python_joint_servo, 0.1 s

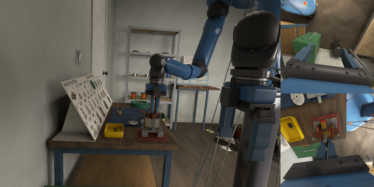R joints -35 16 85 0 -101 -55, 453 44 141, 0 0 -100, -100 1 0, 11. L joints 48 9 106 0 -115 -48, 346 510 201, 0 0 -100, 0 100 0, 94. Torso joints 833. Base. Camera 589 849 350, -8 -98 -16, -100 7 6
right.servo_j([-0.607, 0.280, 1.489, 0.000, -1.768, -0.954])
right.gripper.move(0.011)
left.servo_j([0.837, 0.156, 1.848, -0.001, -2.004, -0.838])
left.gripper.move(0.094)
torso.move(0.833)
base.move(0.000, 0.000, 0.000)

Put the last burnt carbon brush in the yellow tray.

right.servo_j([-0.605, 0.291, 1.514, 0.000, -1.804, -0.957])
right.gripper.move(0.000)
